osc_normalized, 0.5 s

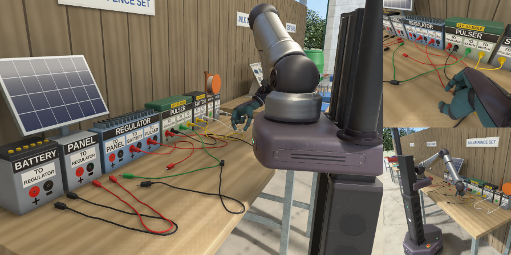R 200 -415 84, 8 57 -82, 99 -14 -1, 14, tips 15 26 124, 15 68 125, 6 43 74, -10 40 66, -22 39 60. Base. Camera 174 799 425, 18 -94 -27, -98 -19 0

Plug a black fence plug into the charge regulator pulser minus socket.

[-0.217, 0.053, -0.056, 0.004, -0.006, 0.568, 0.71, 0.000, 0.000, 0.000, 0.000, 0.000, 0.000, 0.000, 0.000, 0.000, 0.000, 0.000, 0.000, 0.000, 0.000, 0.000, 0.000, 0.000, 0.000]
